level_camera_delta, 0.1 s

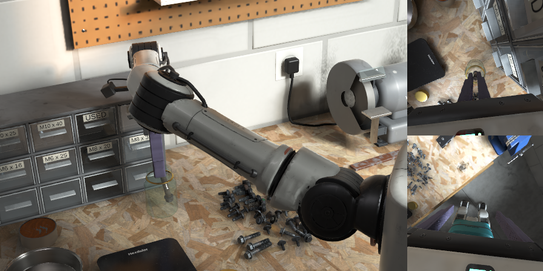R 482 543 965, 0 100 0, 93 0 -38, 128. L -122 743 1267, 4 100 0, -13 0 99, 12. Camera 1750, -2 46 89, 100 4 0

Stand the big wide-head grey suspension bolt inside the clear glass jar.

R500500500 L501509501500500500496
